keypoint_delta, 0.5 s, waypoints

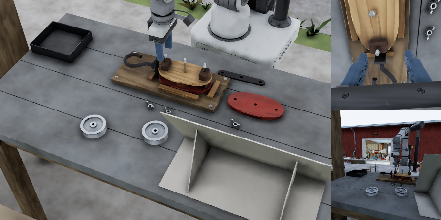R -38 963 1144, 0 100 -1, -39 -1 -92, 56. Base. Camera 1932, -3 73 68, 100 4 0

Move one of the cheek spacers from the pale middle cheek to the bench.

R502562515501500501501501501 B500500500
